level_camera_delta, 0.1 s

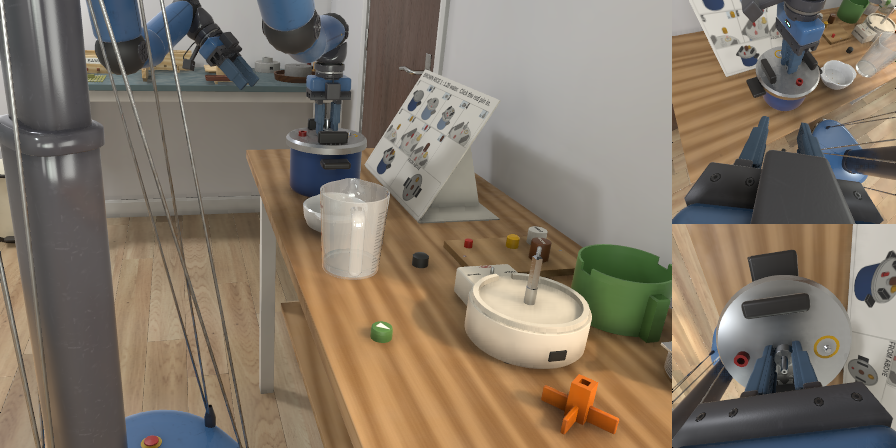R -4 341 1441, 0 100 0, 96 0 27, 25. L -202 251 1521, 69 67 -28, -38 1 -93, 42. Base. Camera 488, 2 37 93, 100 -5 0

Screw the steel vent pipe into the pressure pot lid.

R500500499500500500519 L500500499 B500500500
